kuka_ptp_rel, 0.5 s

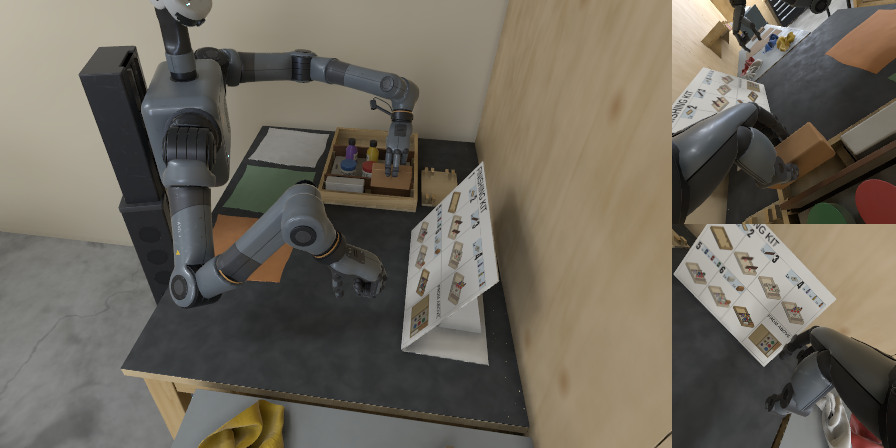R joints -7 37 44 128 51 -102 0, 389 -528 1012, -1 0 -100, 99 -13 -1, 39, tips 17 9 124, 27 84 125, 6 44 75, -13 40 67. L joints 76 36 -62 76 112 -73 -57, 595 -18 961, 0 0 -100, 28 96 0, 35, tips 17 -20 123, 26 -71 124, 6 -71 125, -14 -43 56. Torso joints 640. Base. Camera 242 -1100 1679, 13 76 -64, 99 -16 1

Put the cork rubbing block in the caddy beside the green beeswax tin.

R: PTP_REL {A1 0.00, A2 0.00, A3 -0.01, A4 0.05, A5 -0.01, A6 -0.02, A7 0.03}
L: PTP_REL {A1 -0.11, A2 -0.18, A3 0.39, A4 -1.04, A5 0.29, A6 -0.80, A7 -1.63}
L: GRIP(20.2)
